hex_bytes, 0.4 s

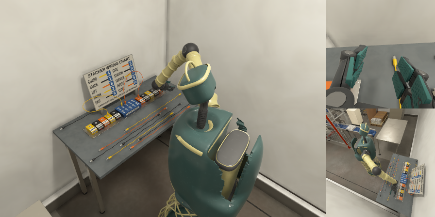R 84 1226 1842, 54 50 68, 60 34 -72, 60. Base. Camera 2212, 1 63 78, 100 -1 0

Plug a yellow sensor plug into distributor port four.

897902C2D7A698A443777800800800
